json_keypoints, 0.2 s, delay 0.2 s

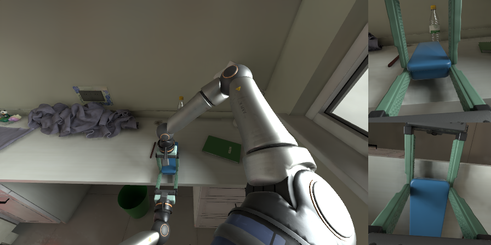R 411 -252 48, 1 1 -100, 71 71 1, 70. L 410 -251 27, 70 -71 2, -71 -70 0, 64. Camera 104 -61 569, 59 -56 -58, -69 -72 0
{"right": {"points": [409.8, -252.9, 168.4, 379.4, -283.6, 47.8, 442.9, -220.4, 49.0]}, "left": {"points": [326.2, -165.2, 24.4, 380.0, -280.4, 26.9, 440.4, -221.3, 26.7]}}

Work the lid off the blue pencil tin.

{"right": {"points": [409.6, -253.0, 176.6, 382.3, -279.8, 56.1, 438.6, -223.5, 57.1]}, "left": {"points": [326.6, -162.7, 17.8, 383.8, -274.6, 18.0, 437.1, -222.5, 17.9]}}
